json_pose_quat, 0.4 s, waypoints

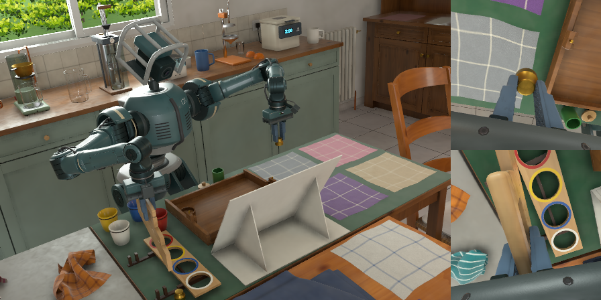R 484 -411 197, 0 0 -100, 39 92 0, 12. L 450 238 200, -1 0 -100, -24 -97 0, 22. Base. Camera 1496 -1046 901, -66 63 -41, 71 69 -9
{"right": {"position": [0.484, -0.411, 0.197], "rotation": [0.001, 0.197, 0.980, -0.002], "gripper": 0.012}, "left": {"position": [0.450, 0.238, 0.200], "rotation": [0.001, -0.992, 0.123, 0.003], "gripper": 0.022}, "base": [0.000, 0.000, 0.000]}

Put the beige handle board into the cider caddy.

{"right": {"position": [0.470, -0.287, 0.199], "rotation": [0.000, 0.430, 0.903, 0.001], "gripper": 0.001}, "left": {"gripper": 0.000}}
